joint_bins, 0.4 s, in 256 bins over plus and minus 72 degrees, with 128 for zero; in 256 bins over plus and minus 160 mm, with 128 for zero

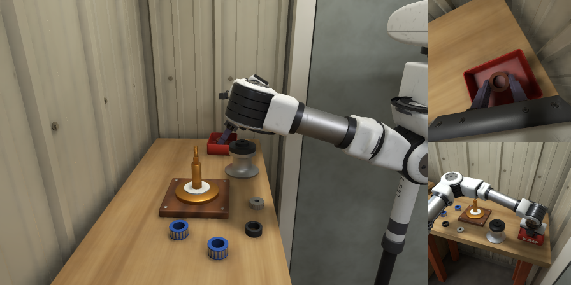R joints 2 106 91 106 105 84 -92, 618 -434 885, 48 -16 -86, -31 -95 0, 39. Torso joints 526. Camera 679 551 1249, -3 -93 -35, -100 3 -1

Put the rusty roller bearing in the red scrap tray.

128 127 129 128 129 127 127 1 128
